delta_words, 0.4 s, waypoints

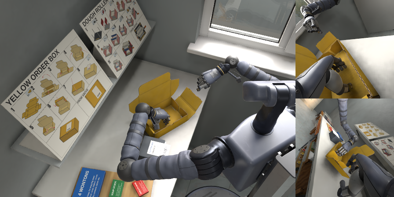R 297 1171 1068, -45 89 1, -71 -35 -61, 30, tips 16 16 107, 16 78 108, 6 44 75, -10 40 66, -21 39 60. L 69 1269 898, -2 100 5, -86 1 -51, 50, tips 15 -14 124, 21 -79 125, 4 -79 125, -13 -80 122, -28 -82 109. Base. Camera 1286, 0 76 65, 100 0 0

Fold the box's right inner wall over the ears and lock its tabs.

R down 2 tipaway 0 open 3t501496506i500506508m499501510r500500504l500499501 L left 4 down 26 near 2 tipnear 1 open 1t503501501i499499501m500500500l500500500 B500500500
